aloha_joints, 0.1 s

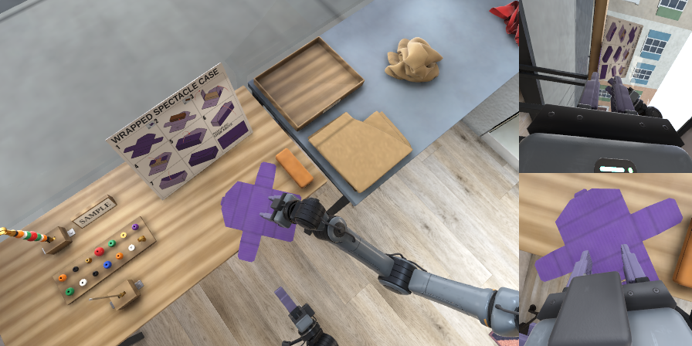R joints 36 2 4 84 -1 -85 0, 712 -289 886, 58 -3 -82, -5 -100 -1, 53. L joints 39 21 -88 93 47 -24 -54, 570 -63 840, 90 -44 0, 0 0 100, 24. Torso joints 311. Base. Camera 652 -84 1872, 13 -29 -95, -91 -42 0
[0.677, 0.368, -1.532, 1.628, 0.826, -0.417, -0.942, 0.25, 0.634, 0.027, 0.069, 1.471, -0.018, -1.488, -0.004, 0.56, 0.311, 0.000, 0.000, 0.000]

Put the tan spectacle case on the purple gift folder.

[0.651, 0.195, -1.524, 1.501, 0.945, -0.474, -1.042, 0.25, 0.701, 0.087, 0.024, 1.405, 0.046, -1.556, 0.072, 0.91, 0.311, 0.000, 0.000, 0.000]
